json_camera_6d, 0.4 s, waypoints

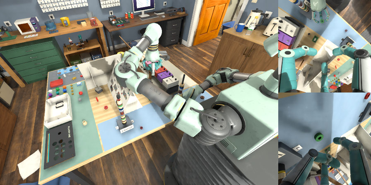R 210 106 1018, -57 41 71, -75 -61 -25, 50, tips 0 28 103, 31 17 147, -30 17 146. L 84 -136 830, 6 71 70, 0 70 -71, 44, tips 0 31 132, 26 -15 132, -26 -15 132. Base. Camera 857, -5 -71 -70
{"right": {"position": [0.210, 0.106, 1.018], "rotation": [-0.327, 0.676, -0.661, -0.752, -0.609, -0.251], "gripper": 0.050, "thumb": [0.000, 0.028, 0.103], "index": [0.031, 0.017, 0.147], "middle": [-0.030, 0.017, 0.146]}, "left": {"position": [0.084, -0.136, 0.830], "rotation": [0.998, -0.042, -0.039, 0.001, 0.700, -0.714], "gripper": 0.044, "thumb": [0.000, 0.031, 0.132], "index": [0.026, -0.015, 0.132], "middle": [-0.026, -0.015, 0.132]}, "base": [0.000, 0.000, 0.000]}

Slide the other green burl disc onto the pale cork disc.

{"right": {"position": [0.215, 0.142, 1.054], "rotation": [-0.335, 0.670, -0.662, -0.743, -0.620, -0.253], "gripper": 0.050, "thumb": [0.000, 0.028, 0.103], "index": [0.031, 0.017, 0.147], "middle": [-0.031, 0.018, 0.147]}, "left": {"position": [0.085, -0.137, 0.830], "rotation": [0.998, -0.041, -0.038, 0.001, 0.699, -0.715], "gripper": 0.044, "thumb": [0.000, 0.031, 0.132], "index": [0.026, -0.015, 0.132], "middle": [-0.026, -0.015, 0.132]}, "base": [0.000, 0.000, 0.001]}
